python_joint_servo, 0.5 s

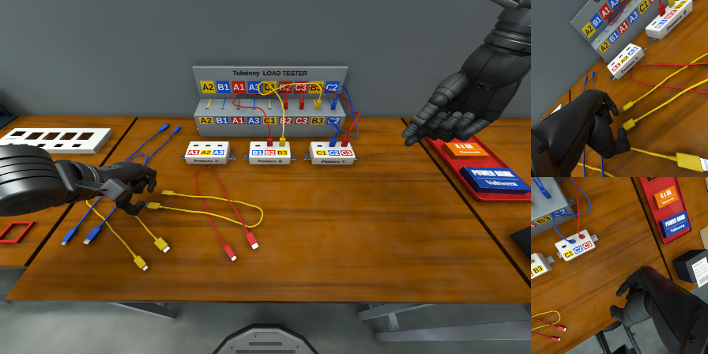R joints 148 53 -115 93 124 -99 103, 470 -250 212, -29 64 -71, 30 -64 -70, 10, tips 15 29 124, 15 65 125, 6 43 74, -10 40 66, -21 39 60. L joints 118 79 -103 133 64 -64 52, 459 279 35, 0 0 -100, -99 14 0, 14, tips 17 -26 107, 17 -68 107, 7 -43 74, -10 -40 66, -21 -40 59. Torso joints 136. Base. Head 0 36. Camera 200 0 423, 65 0 -76, 0 -100 0
right.servo_j([2.591, 0.933, -2.006, 1.631, 2.156, -1.726, 1.801])
right.gripper.move(0.010)
right.move_thumb(0.015, 0.029, 0.124)
right.move_index(0.015, 0.065, 0.125)
right.move_middle(0.006, 0.043, 0.074)
right.move_ring(-0.010, 0.040, 0.066)
right.move_little(-0.021, 0.039, 0.060)
left.servo_j([2.060, 1.374, -1.795, 2.314, 1.122, -1.114, 0.914])
left.gripper.move(0.014)
left.move_thumb(0.017, -0.026, 0.107)
left.move_index(0.017, -0.068, 0.107)
left.move_middle(0.007, -0.043, 0.074)
left.move_ring(-0.010, -0.040, 0.066)
left.move_little(-0.021, -0.040, 0.059)
torso.move(0.136)
base.move(0.000, 0.000, 0.000)
head.move(0.000, 0.627)

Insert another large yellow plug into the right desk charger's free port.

right.move_index(0.015, 0.064, 0.125)
right.move_middle(0.006, 0.043, 0.075)
right.move_little(-0.022, 0.039, 0.059)
left.servo_j([2.060, 1.380, -1.794, 2.313, 1.125, -1.113, 0.906])
left.move_index(0.018, -0.068, 0.107)
head.move(-0.003, 0.627)
